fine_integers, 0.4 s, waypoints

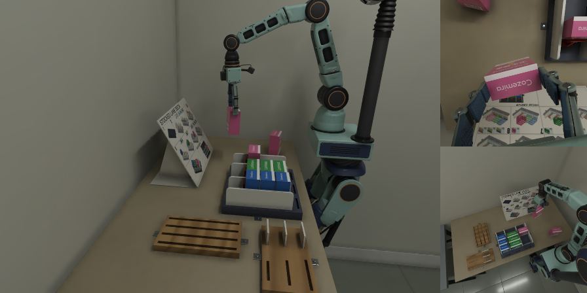R 457 37 236, -6 -1 -100, -25 97 1, 88. Base. Camera 365 1412 570, 10 -93 -35, -99 -11 2
45712,3704,23571,3951,-30527,18,8762,0,0,0

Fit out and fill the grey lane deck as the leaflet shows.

45521,8934,25190,82,-30603,-192,8297,1,-5,0
